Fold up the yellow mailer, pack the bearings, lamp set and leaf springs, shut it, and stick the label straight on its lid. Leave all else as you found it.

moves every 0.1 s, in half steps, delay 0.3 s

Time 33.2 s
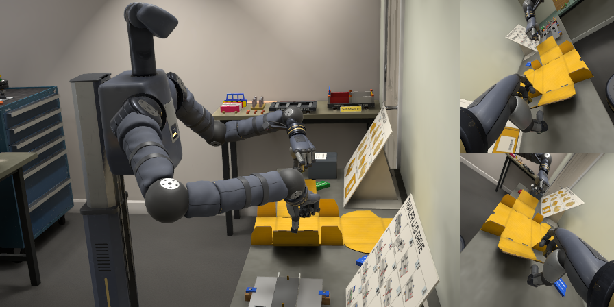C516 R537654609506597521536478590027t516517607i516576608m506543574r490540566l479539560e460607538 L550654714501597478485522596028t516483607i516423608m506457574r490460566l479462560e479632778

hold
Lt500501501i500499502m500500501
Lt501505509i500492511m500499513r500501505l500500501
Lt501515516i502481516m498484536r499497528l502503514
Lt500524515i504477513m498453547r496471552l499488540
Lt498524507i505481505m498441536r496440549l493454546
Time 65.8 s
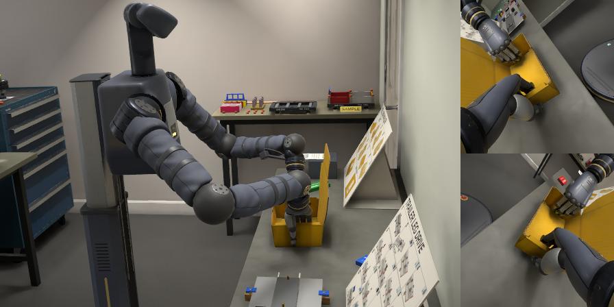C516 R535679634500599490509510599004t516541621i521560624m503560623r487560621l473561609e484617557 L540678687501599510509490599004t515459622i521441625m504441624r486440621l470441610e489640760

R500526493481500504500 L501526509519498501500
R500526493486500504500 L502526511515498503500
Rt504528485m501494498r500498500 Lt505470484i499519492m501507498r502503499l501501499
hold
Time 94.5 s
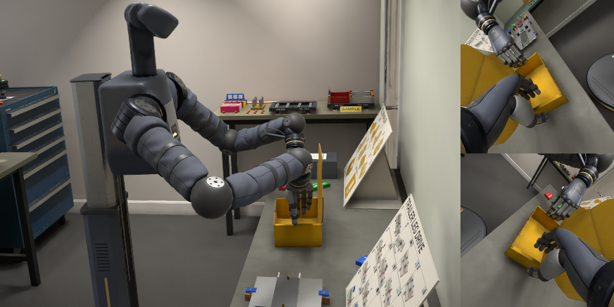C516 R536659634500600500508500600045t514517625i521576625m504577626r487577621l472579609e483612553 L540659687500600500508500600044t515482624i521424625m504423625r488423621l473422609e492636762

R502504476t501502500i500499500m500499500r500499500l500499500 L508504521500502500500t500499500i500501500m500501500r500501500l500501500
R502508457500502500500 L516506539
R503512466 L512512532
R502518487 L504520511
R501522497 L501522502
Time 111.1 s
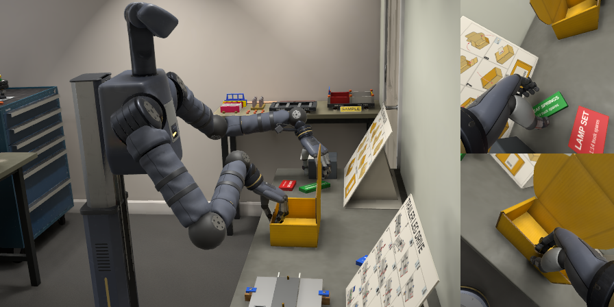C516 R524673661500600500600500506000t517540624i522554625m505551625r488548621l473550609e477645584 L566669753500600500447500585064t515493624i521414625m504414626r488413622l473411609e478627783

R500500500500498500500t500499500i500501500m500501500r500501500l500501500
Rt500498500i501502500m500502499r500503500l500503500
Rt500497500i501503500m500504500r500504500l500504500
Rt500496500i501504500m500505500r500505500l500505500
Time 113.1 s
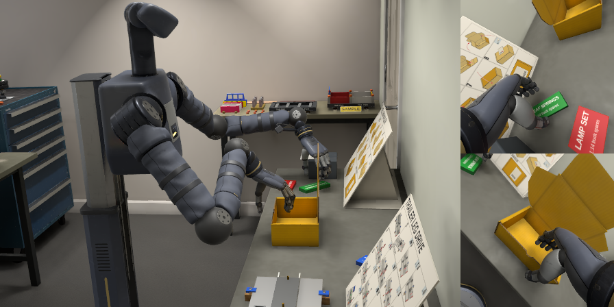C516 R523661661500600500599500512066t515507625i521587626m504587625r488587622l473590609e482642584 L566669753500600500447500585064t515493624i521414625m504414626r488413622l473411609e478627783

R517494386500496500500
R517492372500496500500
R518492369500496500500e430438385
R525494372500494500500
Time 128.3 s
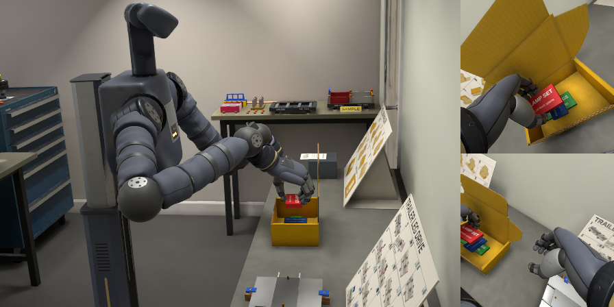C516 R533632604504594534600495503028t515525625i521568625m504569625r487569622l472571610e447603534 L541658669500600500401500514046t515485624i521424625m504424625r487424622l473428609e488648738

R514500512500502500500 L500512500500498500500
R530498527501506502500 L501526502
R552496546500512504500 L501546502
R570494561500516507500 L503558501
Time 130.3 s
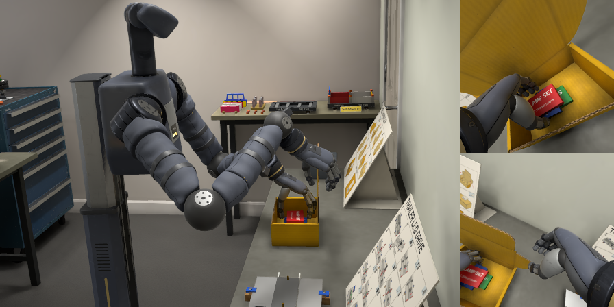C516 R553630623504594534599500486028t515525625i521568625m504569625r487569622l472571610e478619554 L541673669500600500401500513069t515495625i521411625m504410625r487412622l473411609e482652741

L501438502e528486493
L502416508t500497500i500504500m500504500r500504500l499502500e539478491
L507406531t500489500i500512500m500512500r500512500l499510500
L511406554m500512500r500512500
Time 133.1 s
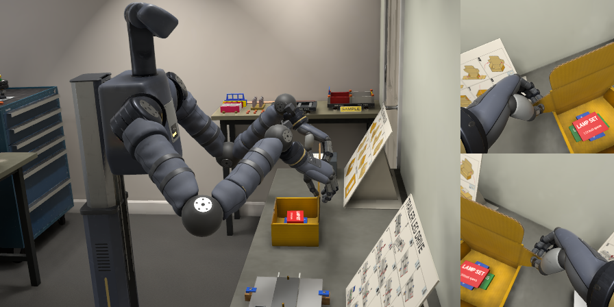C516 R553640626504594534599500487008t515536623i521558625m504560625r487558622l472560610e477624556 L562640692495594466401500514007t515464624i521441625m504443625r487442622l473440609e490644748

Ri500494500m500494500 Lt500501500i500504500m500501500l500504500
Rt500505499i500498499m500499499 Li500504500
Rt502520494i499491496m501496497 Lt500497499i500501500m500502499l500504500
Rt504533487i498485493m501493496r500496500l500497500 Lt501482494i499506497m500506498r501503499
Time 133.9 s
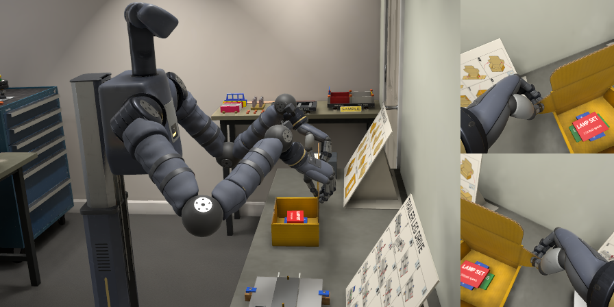C516 R554640626504594534599500487000t515539623i518551625m505551624r487550623l472551610e477624556 L562640692495594466401500514000t516461624i521447625m504448626r487449622l472450610e490644748

R498500501500502500500r501495497 L498500501500498500500t504466481i500520490
R492500502500518500500 L492500502500482500500
R483500503503536501500 L483500503498464501500
R478500506505550501500 L477500500495450503500
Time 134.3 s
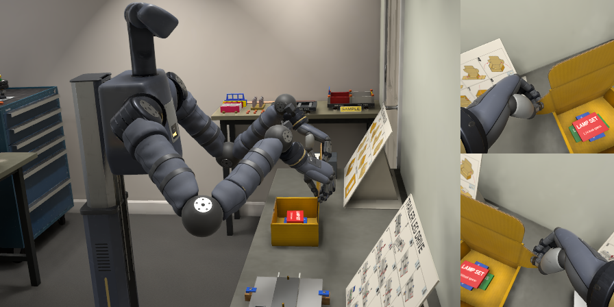C516 R554640626504594534599500487000t516539623i521551625m504550624r488548622l472549609e477624556 L562640692495594466401500514000t516459624i520447625m503448625r487450621l473450609e490645748

R475500508509558504500e515524533 L474500499492442507500
R476502510515564510500 L473502497488436514500
R479502512521564516500 L474502495484436521500e503508459
R484502512523554519500 L480504493485448525500e518496471
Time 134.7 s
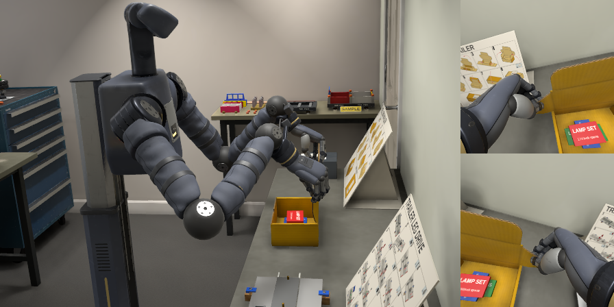C516 R550640627513593534592501460000t516539623i521551625m503550624r488549622l472549609e477627559 L559640692504593463401498486000t516459624i522447625m502449625r487450621l473450609e487648746

R488504512522542522500 L487504494486458527500i498519490m503511494r501503499e527486487
R491504512522536522500t503534482i498481490m501492496r501496498e520502526 L490502492486464527500e545460536
R492504514525538527500e528482509 L488504488483462531500e570418596
R491506517529544534500e536460495 L487506489482458541500e577396599
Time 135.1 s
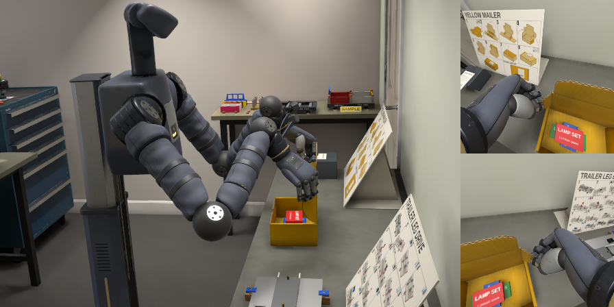C516 R546640629519590540566519428000t516538624i521550625m503550624r488549621l472549609e482633569 L554640691507590456417481448000t516460624i522448624m502449625r488451621l473450609e487649738

R492506518529548538500e539448487 L486506488482452548500t502464480i499518492r500502499e567402563
R496506521529550541500t504536481r500498499e541442490 L487506482484448551500t503462479i499516492e555416530
R498506524525552543500i498483491m502490495e539446500 L488508479487446549500e547428509
R499506526518554543500e540452509 L489508474492446546500t505460478i497515492e543438494
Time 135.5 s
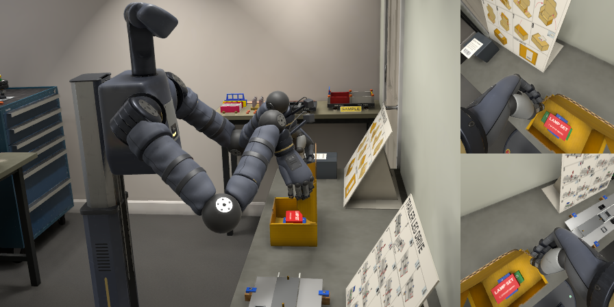C516 R544640632515585551535543417000t515536624i521549625m503551624r488548621l472549609e487629571 L552640688501585448443458430000t516462625i520449624m507446625r488450621l473450609e500635752

R500506523513536530500e529454502 L492506475495464531500i496514493e533444497
R502504508504492500500t508539480m501488493r500499499e506448466 L497506488494510501500e512446532
R501504495496454474500e483456447 L503506501494548474500e494442564
R499502487488436460500 L506504506498564457500
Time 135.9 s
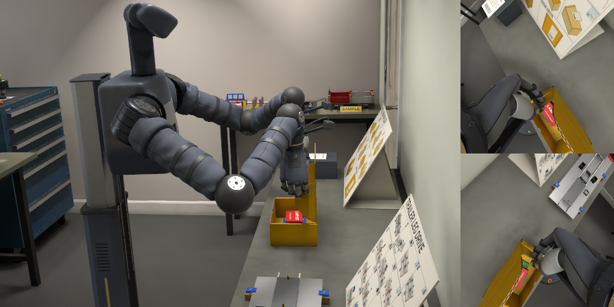C516 R543640635514582555488557419002t512534624i521549624m505553626r488548621l472549609e496617571 L550640686498582443491444418002t514464625i525449624m508445626r488450621l473450609e511617756

R505500485479434457500r500501501 L510500508504566451500e474478555
R510498485473438458500 L513498506511562452500e475488545
R510498489475450466500t503525490i499490495m498493496 L514498504512552458500t501475490i493509496m498510496r500501500e480490533
R506498494486472480500t500503499i500498499m499500500r500499500 L508498498506530475500t499498500i499501500m500501500r500499500
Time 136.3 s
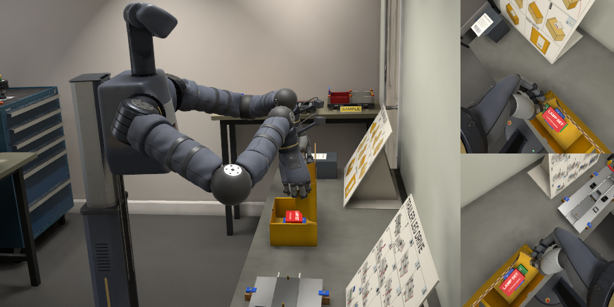C516 R543640633514584553523549416001t514535624i521549624m507552625r488548620l472549609e494608563 L551640689499584446456451425001t518463625i528449624m507446625r488453620l473450609e511606766

Rt499496501i500501500m501503501r500501500l500501500 Lt499504501i501500500m501498500r500498501l500499500
Rt499495501i501501500m502504501r500503500l500503500 Lt499506500i503499499m502496500r500496501l500497500
Rt499495500i500503500m502505501r500504500l499504500 Lt499506500i502498499m501495500r500495501l500496500
Rt500494499i500509500m501507500r500508500l499508500 L500498496t499507500i501494500m500493501r499489501l500492500
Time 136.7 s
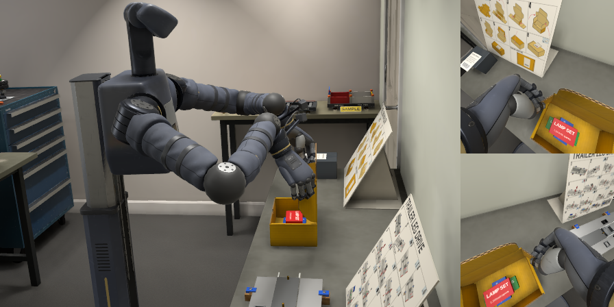C516 R545640630517588544554529421000t515536624i520551625m506551624r488547620l472549609e491605557 L553640690504589454427471438000t519461624i525447625m506447625r488454619l473450609e507603772

Ri500515500m499510500r500511500l499515500 Lt498507500i498489500m499492500r499484501l499488500
Rt501497500i500516500m498509500r500510501l500512500 Lt498505500i495488501m498494500r500485501l500491500
Ri500508501r499510501l500508500 Lt498502500i493491501m498496500r500487501l500493500
Rt500500501i500501501m498502501l501505500 Lt498500500i496498501m498498500r500488501l500494500
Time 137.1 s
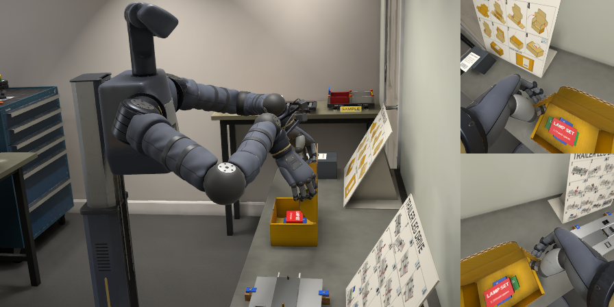C516 R545640630518588544555529421013t514529624i521556624m508558625r488553620l472555609e490605557 L553640690505588453427471439013t518469625i529443624m507440626r488447620l473444609e507603773

Rt500501500m498501500r500504501 Li497502501m498499500r500496501
R500498500t500501500 L500498500i499502500m499500500r500502501
R498490497 L499492503
R496474489 L497478511499500498500r500504500
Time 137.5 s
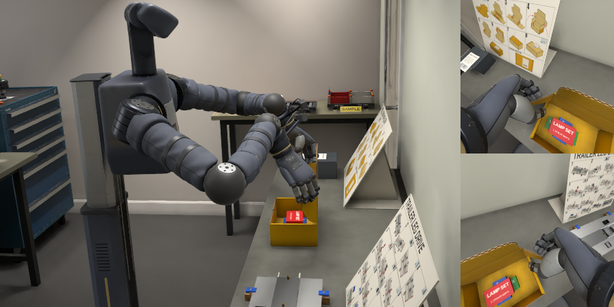C516 R545640630517588545555529422024t515527624i521566625m505565626r487564621l472567609e490606557 L553640690505588453426471439024t516472625i522433626m505434626r488430621l473434609e507603773

R492452498496492500500t500505500i500495500m500495500r500495500l500496500 L494470517501510495500t500504500i499496500m500496500r500498500l500496500
R491426536486476499500 L483472519508530486500
R496414576476460498500t500505500i500494500r500494500l500495500e571422549 L474482515514548480500
R506416601469448499500t500504500i500494500m500495500r500494500l500496500e581384571 L470496513518558475500i500499500
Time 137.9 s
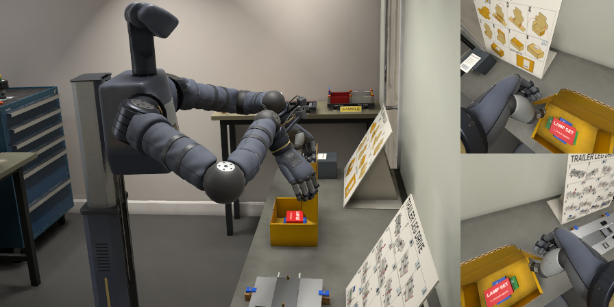C516 R545636629517588544555529422022t515528624i521565626m504566625r488565622l472568609e490604556 L553637691505588452426471440023t515472625i522434625m504434626r488434622l472432609e506603773

R523428610465442500500t500504500i500494500m500495500r500495500l500496500e574396586 L469506507519562473500
R545444613464438498500t500504500i500494500m500495500r500494500l500496500e564426606 L469508502518562471500
R558462607466440497500t500504500i500494500m500495500r500494500l500496500e551446607 L469510499517562474500
R559476593468446498500t500504500i500495500m500495500l500496500e536458593 L473514497517562474500
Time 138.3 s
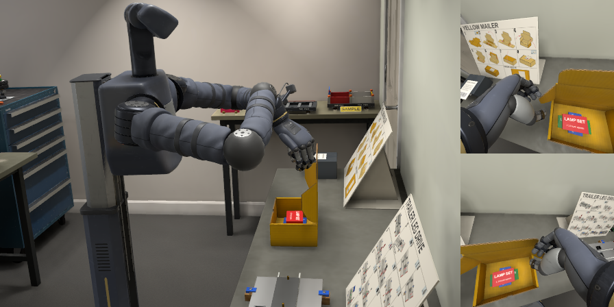C516 R544619645506595531578515439009t515534624i521558626m504559625r488558622l472562609e502589566 L547634694503592461406490468030t515476625i521431626m504430626r488430622l472428609e501599781

R552486574475456496500t500504500m500495500l500496500e523470575 L475518496517562474500
R539490551482468497500t500505500l500496500 L476520495518562471500
R525494531490480499500t500507498i500495498m500498499l500496500 L478522494518562471500
Rt502519492i499489495m500495497 L482526492519562473500
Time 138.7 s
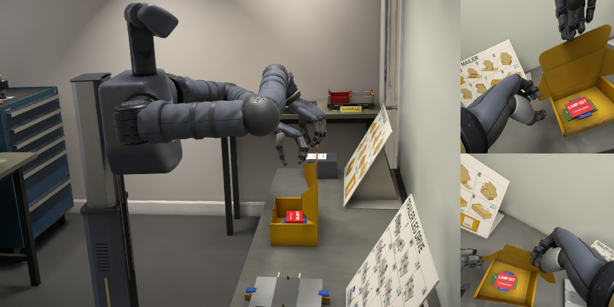C516 R555612666499600507597503474000t515539624i521552626m504553625r488551622l472557609e513575588 L541637694507596472402511514030t515476625i521431626m504430626r488430622l472428609e492597789

R503500501499498498500t501514494i499491496m500496498 L486532492517562474500
R501502497t501507498i500495498m500498500 L489534490517562474500
Rt501501500i500497499m500500501 L489536490519562473500e506484499
L491536489518562471500
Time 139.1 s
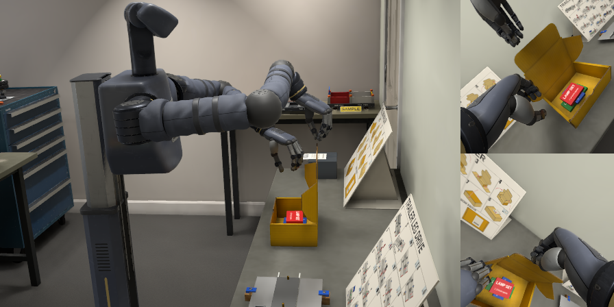C516 R560611671499600500599501486000t515543623i521551626m504550624r488551622l472553609e515572596 L537642693516597480423524559030t515476625i521431626m504430626r488430622l472428609e486596793

L491536489518562471500
Rt500502499i500497499 L491538489519564473500
L491538489519562473500
L492536491517558474500
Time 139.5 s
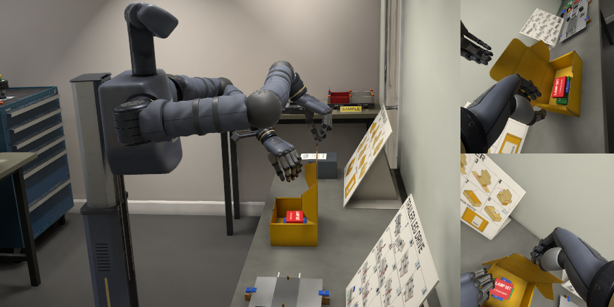C516 R560611671500600499599500486000t515542624i521552626m504550625r488551622l473553609e515573596 L536650691527595484463526589030t515476625i521431626m504430626r488430622l472428609e486593794

L493534492515552478500t500496500i500504500m500504500r500504500l500504500
L498532497510532485500t500492498i500504499m500503499e531474477
L499536498t500497500i500503500m500504500l500503500
L497544499t500493498i500504499m500502499
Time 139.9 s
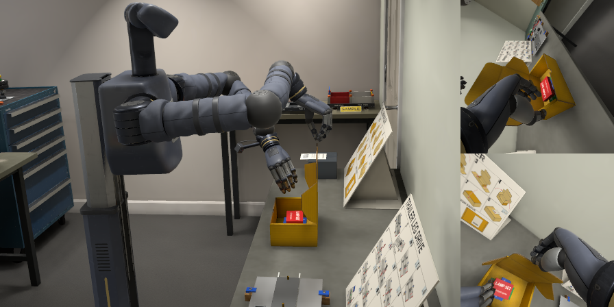C516 R560611671500600499599500486000t515542624i522552626m504550625r488551622l473553609e515573596 L534658689538591482509516598030t515476625i521431626m504430626r488430622l472428609e493587790

L498550501t500502500i500499500m499500500
L498532501t500501500i501500500m500501500
Rt501503499 L500512500t500503501i500499500
Rt501504499i499496499 L500500500
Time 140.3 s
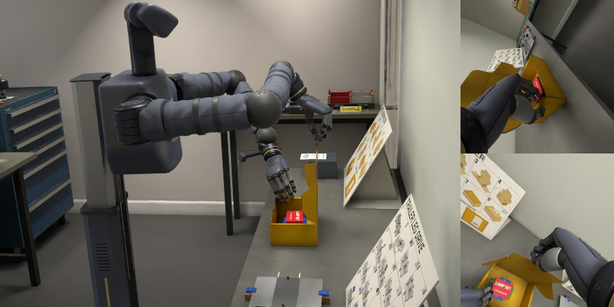C516 R560611671500600499599500486000t515542624i522552626m504550625r488551622l473553609e515572596 L534667689540590481519513597019t515469624i521436625m504435625r488434622l472432609e498586786

R500498500
R500500500 Lt500496500i500503500m500504500r500504500l500505500
R498504501t501503499 Lt500495500m500505500r500505500
R497508499 Li500503501m500505500r500505500l500506500
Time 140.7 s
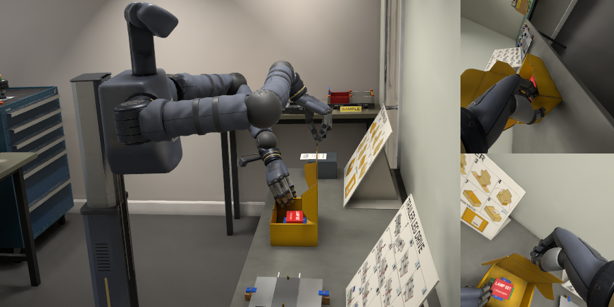C516 R560611671500600500599500486000t515542624i521552626m504550625r488551622l473553609e515572596 L534670689540590481519513597021t515472624i521435625m504435625r488434622l472432609e499588785

R496512498502502499500t500503499i500498499 Lt500496500i500503501m500505500r500505500l500506500
R494516497 L497500499t500496500i500504500m500505500r500505500l500506500
R495518499500502500500 Lt500496500i500506500m500505500r500505500l500506500
R496518500t501503499i500497499 Lt500501500i500506500m500501500r500506500l500506500
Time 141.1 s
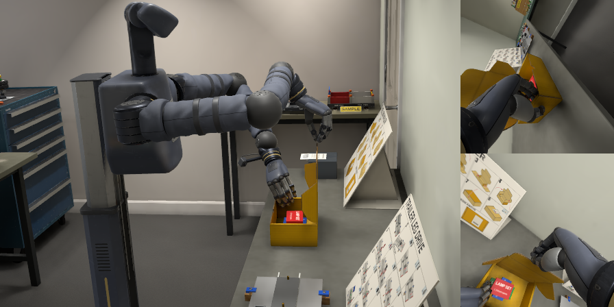C516 R560612671500600500599500486000t515541624i521551626m504550625r488551622l473553609e515573596 L534670689540590481519513597013t515467624i521438625m504440625r488439622l472437609e499588786

R488512503499500494500 L498500501i500506500r500500499l500505500
R475510505498500489500m500501500 Li500507499
R469514507496500486500t502517494i498490496m500498499 Lt502483495i500507497m500505498r500504498l500503500
R465518507497500483500t504530485i498483492m501495497 Lt503470488i499515493m500509496r500504499
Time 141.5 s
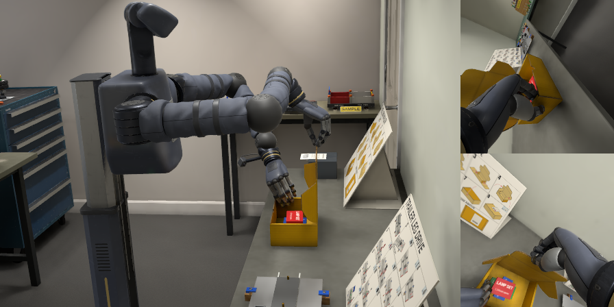C516 R559615671501600500599499485000t515541624i522551626m504548624r488551622l473553609e515575596 L534669689540590481519513597008t515467625i521443626m504443626r487444623l472445610e498588786

R466524506497500483500t506536479i497479489m501493496 Lt505461480i498521489m501512494r501505498
R473532505497500483500i498476488r500496500l500497500e501508506 Lr501506498
R473544505496500481500l500496500e502510508 Lm501512494
R473554505495500480500t505529483i497477489m500494498 Lt505464481
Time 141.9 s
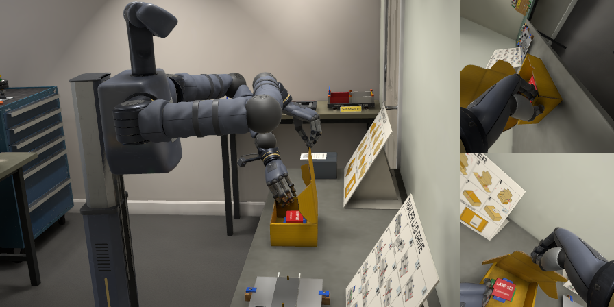C516 R552616672513599498598487485000t514544623i520551626m504548623r488551622l473553609e515575595 L534669689540590481519512597004t515464624i522445626m504444625r487443622l472448610e498589786

R477564504495500480500t505527485i497479490m500495499r501495497 Lr501507497
R481558504495500480500t504526486m500496499r501494497
R483550503497500479500t504521489i497483492m501497499r501495498
R488546503497500479500t503516493i498485494m501499500r499500500
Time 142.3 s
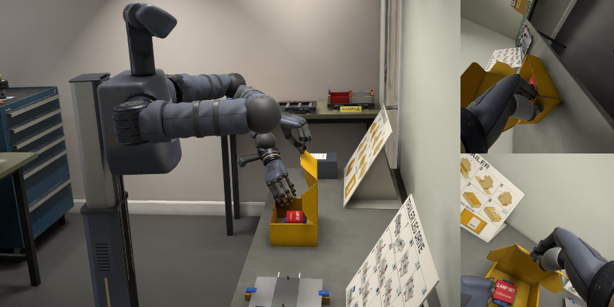C516 R546622673529596496595471485000t514546622i522550626m504547622r487549623l472549609e516576597 L534670689540590481519512597003t515463624i522445626m504444625r487444622l472449610e498589786

R494548501497498479500t502511496i498489496m500500501
R501546502496500477500t501508497i497494497r499505501l500504500e503522524
R507544500497500479500t501508497r500505501e501522525
R511536498497500483500t502507498i498495498m500501500e500518516
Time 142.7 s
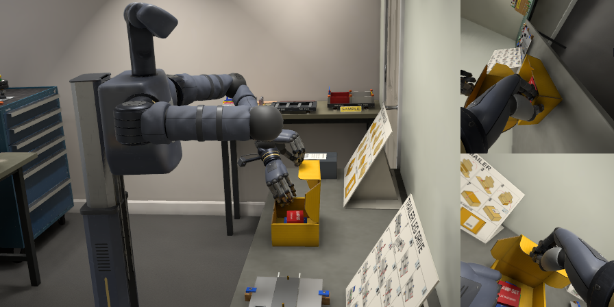C516 R544632673543590493589456486000t515545623i524549625m504547623r488544620l473549609e517582602 L534669689540590481519512597003t515463624i522445626m504445625r487444622l472449610e498589786

R503508498499500498500t503516494i498490496m501498499r501501500e499504503
R495478499501500513500t503517493m501497498e500484488
R495458499503500524500t503515494e499474475
R500452500504500526500e498474473 Lt503472488i498517493m501509496r501505498
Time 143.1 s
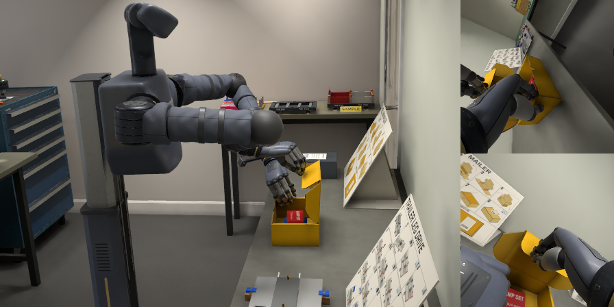C516 R545639673555583492582445488000t514544623i522551626m504548624r488549621l473553609e517587606 L534669689540590481519512597003t515463624i522445626m504444625r487444622l472449610e498589786

R511448498505500527500t503516493i498488495e499470475 Lt501490497i499506498m500503499r500502499
R515450498505500527500t502510496i499491496m500498499e497470476 L502498499t500501500i500499500m500499500r500499500l500499500e500502500
R515452498504500523500t501501499i500496499m499501501r499501500e496472481 Lt500502500i501498500m500498500r500498500l500497500
R511458498504500519500t500499499i500497499m499502501 L500494500t500503500i501497500m500497500r500497500l500496500
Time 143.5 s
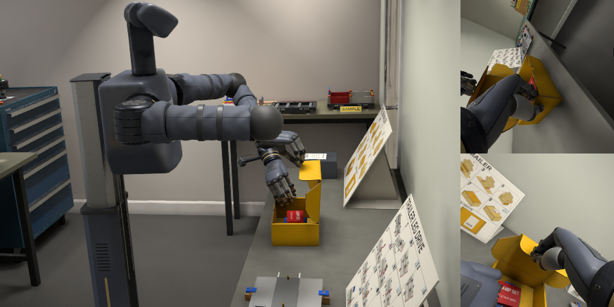C516 R544630673540591494590459487000t515545623i522551626m504548624r488549621l473553609e517583602 L534670689540590481519512597004t515463624i520445626m504444625r487444622l472449610e498588786

R498464497503500512500 L493480504t500503500i501496500m500496500r500496500l500495500
R488468491501498506500t500500499i500498499r500501500 L490464511498498501500t500511500i500488500m500489500r500491500l500485500
R496480454504492502500t501494501i501507502m499508502r500508502l498507502 L500448532494488510500t500517500i500482499m500487499r500486500l500476500e458482536
R511494412507488500500t501481502i501522503m499517502r500518502l498517502 L517442557489474520500t500517500i499481500m500483500r500481500l500478500
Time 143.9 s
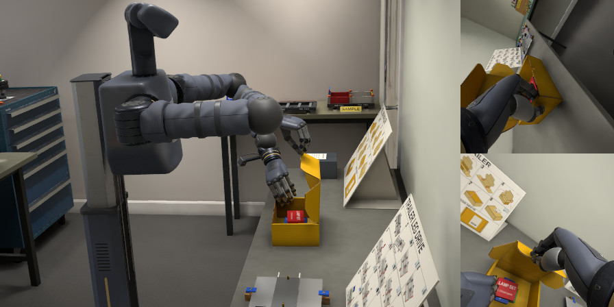C516 R546621673525597496596475485000t514543623i522551626m503549625r487550621l473553609e516577598 L534669689540590481519513597010t515467624i521442626m504442626r487441622l473445610e498588786

R521502386507486500500t501472501i502528501m500527501r500528501l500526501 L541450573485462530500m500487500l500485499
R522504380507484500500t500476500i500524500m501520500r500520499l500519499e429512359 L561464576482452536500i500494500l500493499
R526506383510482501500i499516498m501514499l501510499e412508366 L571468554478446541500
R525514388510480501500i498508498m501506499r500506499l501507499e399514376 L575464521478446541500e514486492
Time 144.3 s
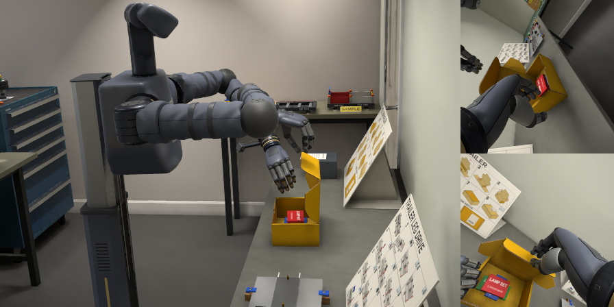C516 R547618661523597501597477491015t514531625i522561628m502561627r487562623l471564611e512576585 L535658698533592480504519598044t515483624i521423626m504426625r487424622l472422610e490585793

R522540399515470503500t500499500l501505499 L574458475479448540500e552466470
R519566414522458501500 L572454441481448539500e573446450
R514584441524454502500t501501500i500499499 L562460429484454535500e575436442
R509582467522458501500 L555464435486462527500
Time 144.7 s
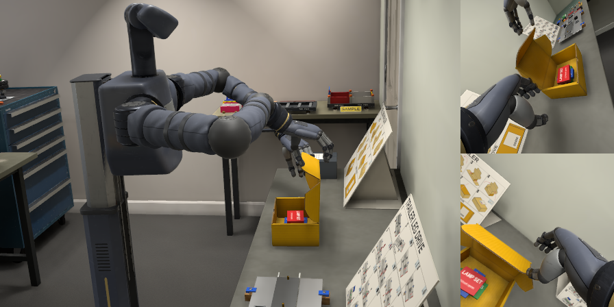C516 R552620637521597511598478504053t514512624i521581626m504580626r487579622l472581610e495579556 L550650707514596474460529587052t515487624i521420626m504420626r487419622l472417609e484584796

R505562488516468500500 L539474456489472520500e544454453
R501552495510478501500 L526480473491482512500m500499500e527476468
R504542500505490501500 L515492486497490506500e511490487
R506530499503498501500t494498501 Le502494496
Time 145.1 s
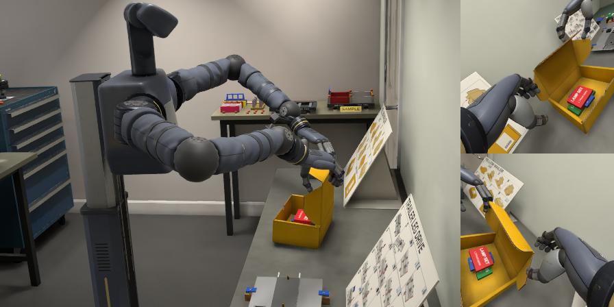C516 R555634626513594532592477530051t517515624i521580625m504580626r487581622l472583609e477585541 L562642692501594465430526566051t515487624i521420626m504421625r487419622l472417609e499572785

hold
Rt499500500 L500502500i499499500m501500500
hold
Rt501500500
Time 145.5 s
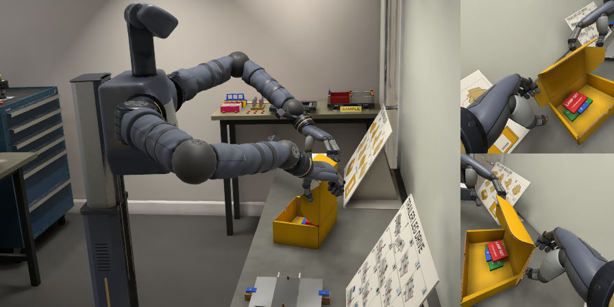C516 R555640626510593536590476536052t515513624i521580625m504580626r487581622l472583609e476587541 L564640690499593463424524561052t515487624i522421626m503419625r487419622l472417609e503569781

Rt501500500
Li498498500
hold
R500500500
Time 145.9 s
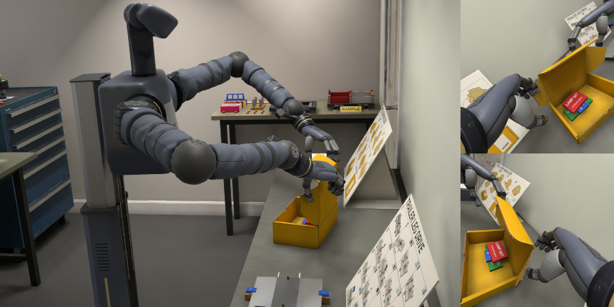C516 R555640626510593536590476536052t515513624i521580625m504580626r487581622l472583609e476587541 L564640690499593463425524561051t515487624i522421626m504419625r487419622l472417609e503569781

Li498498500
Lm501501500
Li498497499
hold
L497496502498500501500
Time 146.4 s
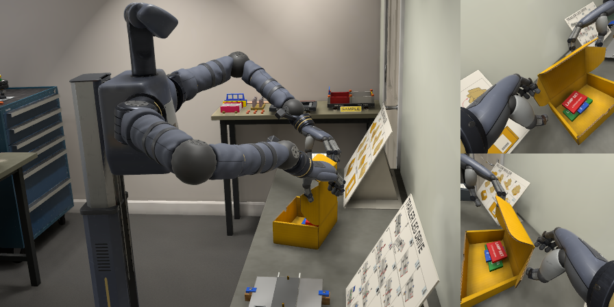C516 R555640626510593536590476536052t515513624i521580625m504580626r487581622l472583609e476587541 L564640690500593463425524561052t515487624i521421626m504419625r487419622l472417609e503569781

R501500497 L491484505
R501500497500504500500 L491464508m501502500e482498517
R499500494500508500500 L494442513i499497501
R496500493500510500500 L502448511
R495500491500512500500 L513476502500502500500i500498501
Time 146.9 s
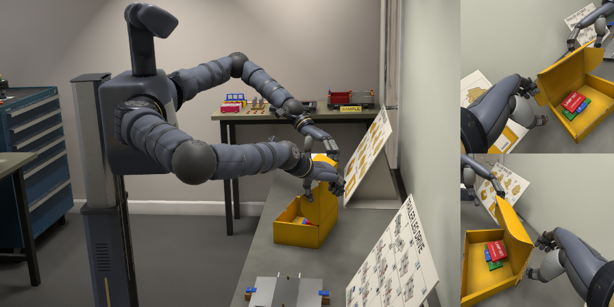C516 R555640626510593536590476536052t515513624i521580625m504580626r487581622l472583609e476587541 L563639690499593462425524561052t515487624i520420625m504419625r487419622l472417609e502569782

R497500490501514502500 L533506492m501503500
R500500488501516502500 L555522486500504500500i501501500m500501500
R498502489499516503500 L566526482500506500500i501502500m500499500
R498500489499516503500 L568528478500510500500
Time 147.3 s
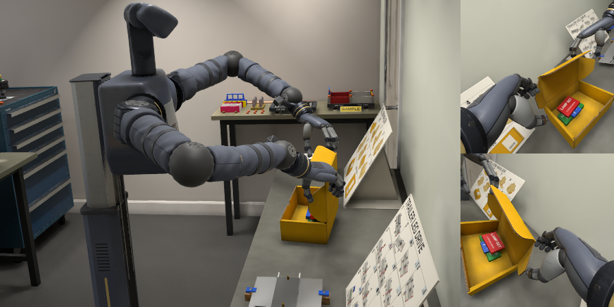C516 R554640625513593536593476529052t515513624i521580625m504580626r487581622l472583609e474588540 L564630692499593462425524561053t515487624i520418626m504420625r487419622l472417609e499569785

R497500490500516500500 L554528470501518502500
R497500490500514500500 L529528458501528502500m499499500
R499502491501510502500 L508532454501530502500
R503502494501506502500 L502530464501524502500
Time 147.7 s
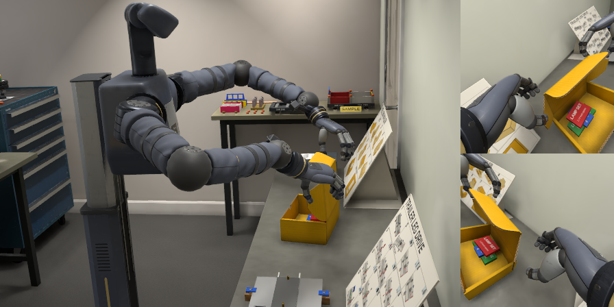C516 R554640622515593534596478518052t515513624i521580625m504580626r487581622l472583609e473590539 L577635688497593462428524565053t515487624i521419626m505420625r487419622l472417609e507578778

R503502498 L500532477500516500500
L504506491
hold
Lt499499500
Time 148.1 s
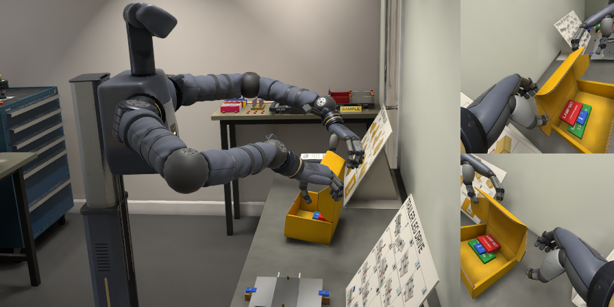C516 R554640621518593533597478510052t515513624i521580625m504580626r487581622l472583609e472591539 L580639681487593465441521578053t515488624i521419626m504419625r487419622l472417609e514587768

hold
hold
hold
L501500502
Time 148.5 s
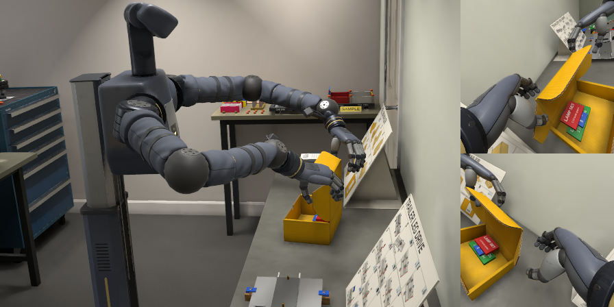C516 R554640621518593533597478510052t515513624i521580625m504580626r487581622l472583609e472591539 L580640680487593465444523579053t515487624i521419626m504419625r487419622l472417609e514589766

Le502494499
hold
Lt501500500
Lt501500500
